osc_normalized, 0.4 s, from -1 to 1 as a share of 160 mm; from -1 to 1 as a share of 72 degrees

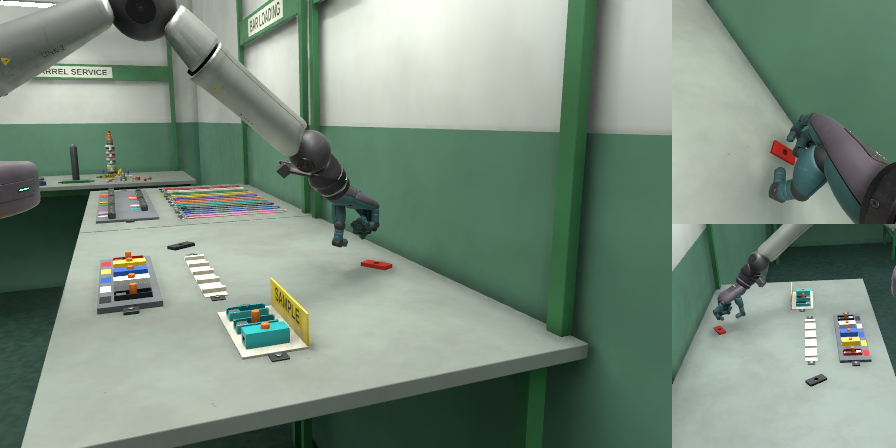R 689 322 49, 9 6 -99, 62 78 10, 27, tips 16 18 106, 16 76 107, 6 44 74, -10 41 66, -21 39 60. Base. Camera 707 -776 302, -5 98 -19, 100 5 -1

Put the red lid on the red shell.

[0.212, 0.042, -0.201, -0.030, 0.053, 0.040, 0.45, 0.000, 0.000, 0.000, 0.000, 0.000, 0.000, 0.000, 0.000, 0.000, 0.000, 0.000, 0.000, 0.000, 0.000, 0.000, 0.000, 0.000, 0.000]
